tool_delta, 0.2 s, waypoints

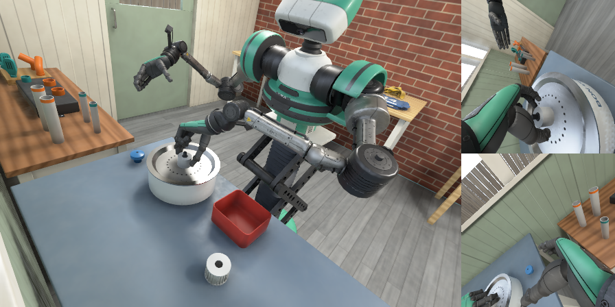R -232 317 874, 28 38 -88, -95 23 -20, 96, tips 15 -12 123, 21 106 124, 4 106 125, -13 107 122, -28 104 102. L -64 428 598, -33 90 -28, 65 0 -76, 56, tips 15 -10 125, 24 -86 126, 6 -76 126, -10 -40 66, -21 -39 60. Camera 533, 9 55 83, 99 -16 0

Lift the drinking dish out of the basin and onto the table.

R500500500 L501500502500500501493t500496500i500503500m500506500l500500500
